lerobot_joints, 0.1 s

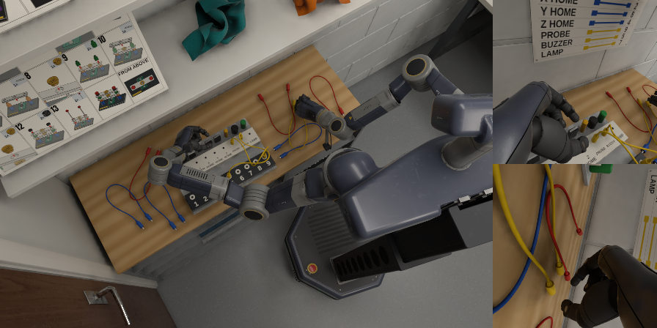R joints -9 65 -124 72 -3 -62 54, 509 94 46, 74 -32 -59, 40 92 0, 12, tips 15 28 124, 15 66 125, 7 43 74, -10 40 66, -21 39 60. L joints 73 50 -19 51 72 -106 -30, 407 504 199, -2 -72 -70, -100 3 0, 12, tips 15 -28 125, 15 -66 125, 6 -43 74, -10 -40 66, -21 -39 60. Torso joints 638. Base. Camera -116 538 1444, 31 -10 -95, -30 -96 1
{"right_j1.pos": -8.6, "right_j2.pos": 64.9, "right_j3.pos": -124.5, "right_j4.pos": 72.0, "right_j5.pos": -3.1, "right_j6.pos": -62.3, "right_j7.pos": 54.4, "right_grip.pos": 12, "right_thumb_x.pos": 15.3, "right_thumb_y.pos": 28.0, "right_thumb_z.pos": 124.0, "right_index_x.pos": 15.2, "right_index_y.pos": 66.0, "right_index_z.pos": 124.9, "right_middle_x.pos": 6.7, "right_middle_y.pos": 43.1, "right_middle_z.pos": 73.8, "right_ring_x.pos": -9.7, "right_ring_y.pos": 40.2, "right_ring_z.pos": 65.9, "right_little_x.pos": -21.2, "right_little_y.pos": 39.2, "right_little_z.pos": 59.7, "left_j1.pos": 73.2, "left_j2.pos": 49.6, "left_j3.pos": -19.4, "left_j4.pos": 51.2, "left_j5.pos": 72.0, "left_j6.pos": -105.9, "left_j7.pos": -30.5, "left_grip.pos": 12, "left_thumb_x.pos": 14.8, "left_thumb_y.pos": -27.6, "left_thumb_z.pos": 124.8, "left_index_x.pos": 14.9, "left_index_y.pos": -66.1, "left_index_z.pos": 125.3, "left_middle_x.pos": 6.3, "left_middle_y.pos": -43.0, "left_middle_z.pos": 74.2, "left_ring_x.pos": -9.6, "left_ring_y.pos": -40.2, "left_ring_z.pos": 66.2, "left_little_x.pos": -20.9, "left_little_y.pos": -38.8, "left_little_z.pos": 59.9, "t1.pos": 638.4, "forward.pos": 0.0, "left.pos": 0.0, "turn_left.pos": 0.0}

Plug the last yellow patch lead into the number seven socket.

{"right_j1.pos": -8.6, "right_j2.pos": 63.3, "right_j3.pos": -125.3, "right_j4.pos": 69.4, "right_j5.pos": -4.8, "right_j6.pos": -59.2, "right_j7.pos": 56.1, "right_grip.pos": 13, "right_thumb_x.pos": 15.3, "right_thumb_y.pos": 27.9, "right_thumb_z.pos": 124.0, "right_index_x.pos": 15.1, "right_index_y.pos": 65.8, "right_index_z.pos": 124.8, "right_middle_x.pos": 6.6, "right_middle_y.pos": 43.0, "right_middle_z.pos": 73.4, "right_ring_x.pos": -9.7, "right_ring_y.pos": 41.0, "right_ring_z.pos": 65.2, "right_little_x.pos": -21.0, "right_little_y.pos": 39.3, "right_little_z.pos": 59.8, "left_j1.pos": 73.2, "left_j2.pos": 49.6, "left_j3.pos": -19.4, "left_j4.pos": 51.3, "left_j5.pos": 72.0, "left_j6.pos": -106.0, "left_j7.pos": -30.4, "left_grip.pos": 12, "left_thumb_x.pos": 15.1, "left_thumb_y.pos": -28.2, "left_thumb_z.pos": 124.3, "left_index_x.pos": 14.7, "left_index_y.pos": -66.0, "left_index_z.pos": 124.9, "left_middle_x.pos": 6.2, "left_middle_y.pos": -43.1, "left_middle_z.pos": 74.0, "left_ring_x.pos": -9.7, "left_ring_y.pos": -40.4, "left_ring_z.pos": 66.3, "left_little_x.pos": -20.6, "left_little_y.pos": -38.7, "left_little_z.pos": 59.9, "t1.pos": 637.9, "forward.pos": 0.0, "left.pos": -0.2, "turn_left.pos": 0.0}
